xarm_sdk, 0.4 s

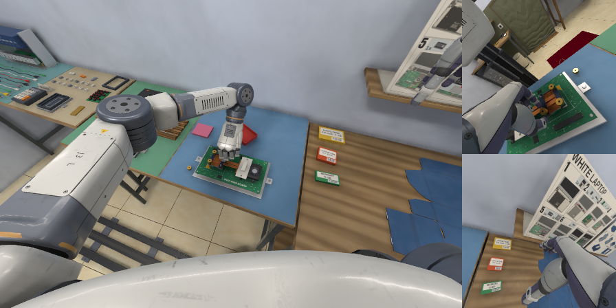R 410 -451 366, 0 0 -100, 62 -79 0, 96, tips 15 -12 123, 21 106 124, 4 106 125, -13 107 122, -28 104 102. L 494 -23 59, 0 -2 -100, 92 -39 1, 11, tips 15 -29 124, 15 -66 126, 6 -44 75, -10 -40 66, -21 -39 60. Base. Head -5 54. Camera 123 -8 574, 59 -5 -81, -9 -100 0
right.set_servo_cartesian([410.4, -451.0, 365.7, -179.9, -0.1, 38.2])
right.set_gripper_position(850)
right.move_thumb(15.0, -12.0, 123.1)
right.move_index(21.1, 105.6, 124.2)
right.move_middle(4.0, 106.3, 125.3)
right.move_ring(-12.5, 106.7, 121.6)
right.move_little(-28.1, 104.4, 102.2)
left.set_servo_cartesian([493.7, -23.2, 59.3, 179.6, 1.0, 67.0])
left.set_gripper_position(97)
left.move_thumb(14.8, -29.0, 124.2)
left.move_index(14.6, -66.2, 126.0)
left.move_middle(6.4, -43.7, 74.5)
left.move_ring(-9.7, -40.4, 66.0)
left.move_little(-20.9, -39.4, 59.6)
base.move(0.0, 0.0, 0.0)
head.move(-5.1, 53.9)

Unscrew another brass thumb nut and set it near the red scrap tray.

right.set_servo_cartesian([410.3, -449.8, 366.4, -180.0, -0.1, 38.2])
left.set_servo_cartesian([497.0, -18.0, 60.2, 180.1, -0.4, 34.5])
left.set_gripper_position(23)
left.move_thumb(14.8, -33.0, 124.2)
left.move_index(15.6, -58.2, 125.0)
left.move_middle(6.1, -43.1, 74.7)
left.move_ring(-9.8, -40.4, 65.6)
left.move_little(-20.7, -39.5, 59.7)
base.move(0.1, 0.2, 0.1)
